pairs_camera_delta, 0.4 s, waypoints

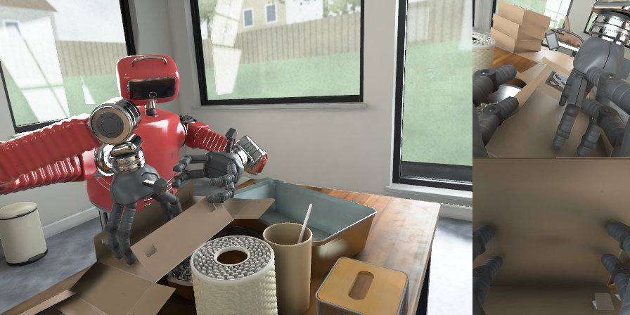R -168 155 645, 17 93 33, -60 36 -72, 109, tips 18 -63 147, 18 62 147, -18 62 147, -18 -62 147. L -82 51 656, -47 26 -85, -87 -30 39, 68, tips 18 42 147, 18 -42 146, -18 -43 146, -18 42 147. Camera 360, -8 -97 -24

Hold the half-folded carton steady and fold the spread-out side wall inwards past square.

R: position x=+0 y=+3 z=+1 rotation rx=+0.5 ry=+0.0 rz=+0.2 grip=-1 thumb thumb_x=+0 thumb_y=+1 thumb_z=+0 index index_x=+0 index_y=+0 index_z=+0 middle middle_x=+0 middle_y=+0 middle_z=+0 ring ring_x=+0 ring_y=+0 ring_z=+0 | L: position x=-3 y=-1 z=+3 rotation rx=+0.1 ry=+0.5 rz=+0.5 grip=+8 thumb thumb_x=+0 thumb_y=+5 thumb_z=+0 index index_x=+0 index_y=-5 index_z=+0 middle middle_x=+0 middle_y=-3 middle_z=+1 ring ring_x=+0 ring_y=+5 ring_z=+0
